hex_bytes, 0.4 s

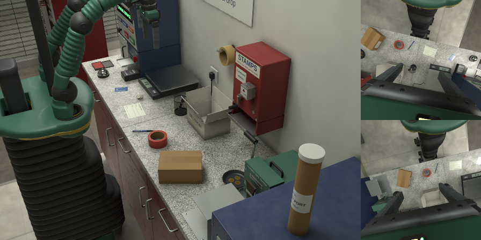R -153 666 1606, -1 100 0, -42 0 91, 110. L -249 693 1931, -1 100 0, -42 0 91, 110. Base. Camera 1275, -2 56 83, 100 4 0

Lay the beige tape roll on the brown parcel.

80981A7F58047FF8000008078187FA800800800000A73906810
